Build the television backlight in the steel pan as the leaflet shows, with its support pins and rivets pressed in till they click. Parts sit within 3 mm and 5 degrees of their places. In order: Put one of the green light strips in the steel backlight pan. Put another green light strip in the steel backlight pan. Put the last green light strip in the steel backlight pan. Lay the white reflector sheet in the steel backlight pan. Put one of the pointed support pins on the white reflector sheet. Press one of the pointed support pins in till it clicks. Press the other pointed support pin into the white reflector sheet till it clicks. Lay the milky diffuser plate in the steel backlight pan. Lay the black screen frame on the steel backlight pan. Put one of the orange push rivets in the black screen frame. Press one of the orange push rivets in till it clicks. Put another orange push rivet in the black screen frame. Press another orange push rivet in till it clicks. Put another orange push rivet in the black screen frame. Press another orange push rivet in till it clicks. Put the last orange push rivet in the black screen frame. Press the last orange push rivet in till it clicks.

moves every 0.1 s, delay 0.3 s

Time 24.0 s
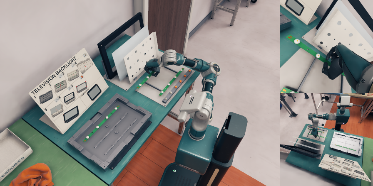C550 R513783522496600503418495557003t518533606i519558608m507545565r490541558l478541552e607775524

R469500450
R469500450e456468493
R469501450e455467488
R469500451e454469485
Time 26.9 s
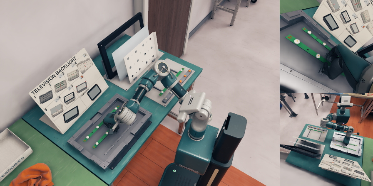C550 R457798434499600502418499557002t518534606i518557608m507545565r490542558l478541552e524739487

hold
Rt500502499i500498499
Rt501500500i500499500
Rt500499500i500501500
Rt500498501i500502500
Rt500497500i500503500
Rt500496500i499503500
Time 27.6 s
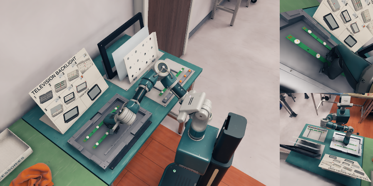C550 R457798434500600502418499557003t518533606i518557608m507545565r490542558l478541552e524739487

Rt500496500i499506500m500499504r500499502l500499502
Rm500500506r500498504l500499504
Rt499500500m500499507r500497504l500499503
Rt500501500m500500505r500498503
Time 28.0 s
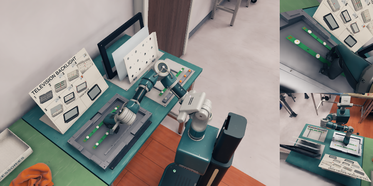C550 R457798434499600502418499557008t518530606i518561608m507545565r490542558l478541552e524739487

Rr500500502l500500502
Rm500500502r500500502
R500498499r500500502
R500493499r500500502l501500502
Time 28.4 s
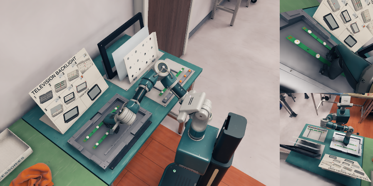C550 R457798434499600502418499557011t518529607i517565608m507544573r490539563l478540556e524739487

R501489499r500501502l501499502
R501488499l501500501e505492497
R501491498l500500501
hold
hold
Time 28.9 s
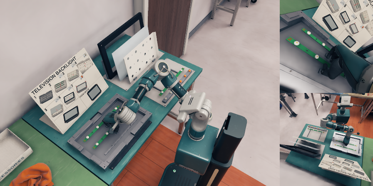C550 R457796434500600502418499557011t518529607i517565608m507543574r490540565l479539559e525738487

R500501499
hold
R500494499t499495499i499505499
R500483499500498500500t499490500i499511499
R505473503500493500500t498487503i498515504
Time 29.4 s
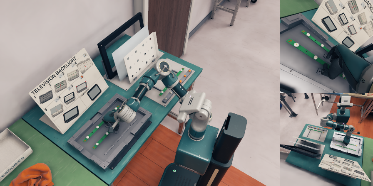C550 R457793434499600502418499557010t518529607i517565608m507543574r490540566l479539559e526737487

R515469511500488500500t498489504
R526474522500485500500t498493504
R535486531500483500500e544506542
R541497535500482500500e550514547
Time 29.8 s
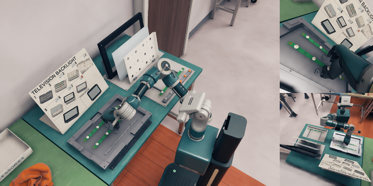C550 R458785435499600502414499552028t516518608i516578610m507544574r490540566l479539559e530735490

R543501536500481500500e553521545
R543501536500481499500
R543501536500482499500
R542501536500482499500
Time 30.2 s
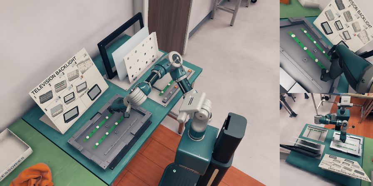C550 R470780446499600502406498533035t515513611i515581612m507544574r490540566l479539559e544738504

R542501536500482499500
R542501536500481499500
R543500536500481499500e559535511
R543500536500481499500e557533505
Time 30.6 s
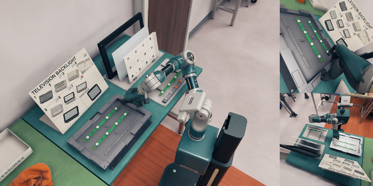C550 R487780461498600501400498507035t515513611i515581612m507544574r490540566l479539559e567750520

R543500535500481499500
R542501536500481499500
R542501536500482499500
R542500536500482499500
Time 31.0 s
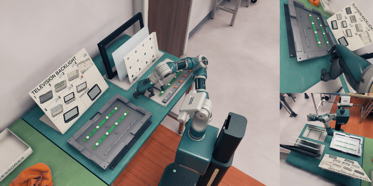C550 R507780479498600501402499478035t515513611i515581612m507544574r490540566l479539559e596768526

R543500536500481499500
R542500537500481499500
R542500537500481499500
R542500536501481499500
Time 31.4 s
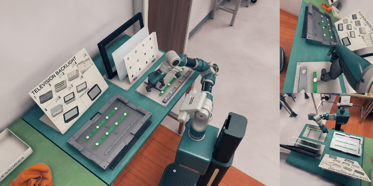C550 R522780492499600500410499457035t515513611i515581612m507544574r490540566l479539559e608777524

R543500536501481499500
R539505534500483499500
R533513529500485498500
R523520520501489498500e507509495
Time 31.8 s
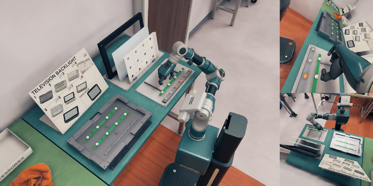C550 R539780508499600500424499435035t515513611i515581612m507544574r490540566l479539559e618784520

R511523509e507510495
R503519502
R500510499
hold
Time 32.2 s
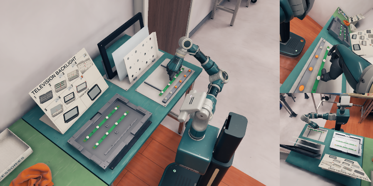C550 R553784520499600499439499420035t515513611i515581612m507544574r490540566l479539559e622787518

hold
hold
hold
R499511499
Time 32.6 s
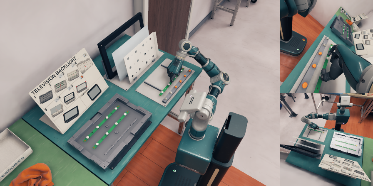C550 R553789521500600500440500420035t515513611i515581612m507544574r490540566l479539559e624789517

R498521500
R499525500
R499521500
R496514502
R492508505
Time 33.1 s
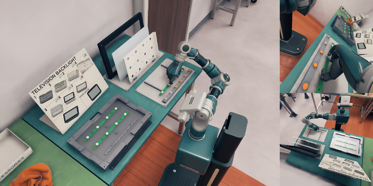C550 R553796521500600500440500420035t515513611i515581612m507544574r490540566l479539559e626791515

R489503507
R489501508
R490497507
R493493505
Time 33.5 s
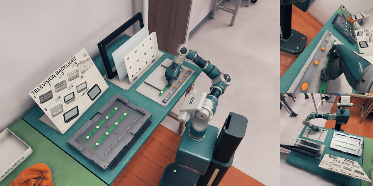C550 R550800523500600500440500420035t515513611i515581612m507544574r490540566l479539559e626790515

R497487501
R500483498
R501487498
hold
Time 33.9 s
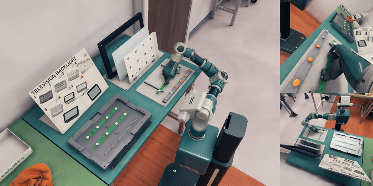C550 R547798526500600500440500420035t515513611i515581612m507544574r490540566l479539559e623788517

hold
hold
R500500499500504500500t501505495i501495495
R500500499500509501500t502511495i501489496
R500499499500514501500t502511496i502489497
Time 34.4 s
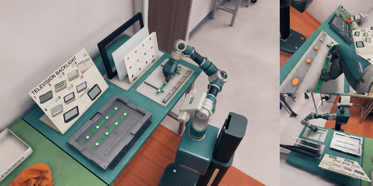C550 R547793526500600500440500420035t515513611i515581612m507544574r490540566l479539559e621787518

R500499500500517501500t502510499
R499499500500519501500i501495500
R499500500500520501500t500497500i500499499e508510494
R499499500500520501500t499496499i500496498m500500498r500500498l500500498
